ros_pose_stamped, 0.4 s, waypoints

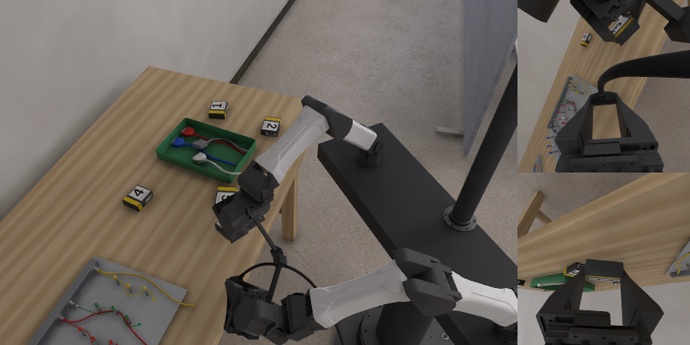R 533 -204 78, 26 -54 -80, 95 30 11, 60. L 599 -37 122, 32 -80 -51, -78 9 -63, 39. Camera 724 499 1096, -24 -64 -73, -92 39 -4
right_pose: {position: {x: 0.5329, y: -0.2043, z: 0.0778}, orientation: {x: 0.573, y: 0.756, z: -0.144, w: 0.284}}
right_gripper: {position: 0.0597}
left_pose: {position: {x: 0.5988, y: -0.0373, z: 0.1223}, orientation: {x: 0.467, y: -0.732, z: 0.487, w: 0.094}}
left_gripper: {position: 0.0391}

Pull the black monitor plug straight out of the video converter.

right_pose: {position: {x: 0.5116, y: -0.2078, z: 0.0192}, orientation: {x: 0.513, y: 0.771, z: -0.215, w: 0.311}}
right_gripper: {position: 0.0496}
left_pose: {position: {x: 0.6274, y: -0.0274, z: 0.1393}, orientation: {x: 0.519, y: -0.689, z: 0.498, w: 0.087}}
left_gripper: {position: 0.0300}
